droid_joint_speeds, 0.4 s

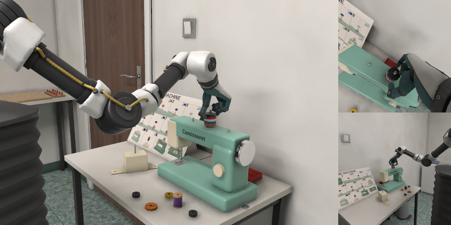R joints 34 33 81 30 -79 13, 578 -454 272, 2 14 -99, 96 -28 -1, 36, tips 16 12 111, 15 81 112, 6 44 74, -10 40 65, -21 40 58. Torso joints 400. Base. Camera -429 -879 559, 84 49 -24, 51 -86 1

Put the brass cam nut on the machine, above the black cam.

[0.08, 0.03, 0.06, 0.02, -0.14, 0.02, 0.62, 0.000, 0.000, 0.000, 0.000, 0.000, 0.000, 0.000, 0.000, 0.000, 0.000, 0.000, 0.000, 0.001, -0.003, 0.004, 0.000, 0.000, 0.000, 0.000]
